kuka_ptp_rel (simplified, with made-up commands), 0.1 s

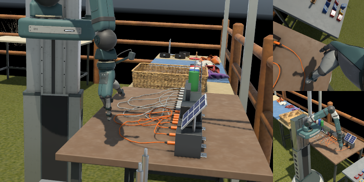R joints -39 52 113 10 68, 378 305 152, -47 34 -81, 73 -36 -57, 72, tips 15 -13 123, 16 106 124, 6 43 74. Torso joints 878. Base. Camera 1744 332 498, -98 3 -21, 2 100 4

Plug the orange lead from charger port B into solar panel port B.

END
